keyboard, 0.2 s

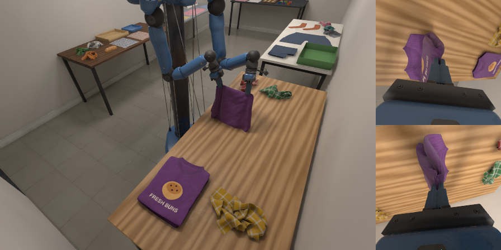R 198 711 1147, 35 94 -2, 49 -17 85, 5. L 365 711 1052, -5 95 -31, -51 -29 -81, 4. Base. Camera 1798, -3 68 73, 100 4 0

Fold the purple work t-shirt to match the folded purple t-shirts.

R> a6 f1 s7 j1 x5 L> a6 f1 s8 i1 x4
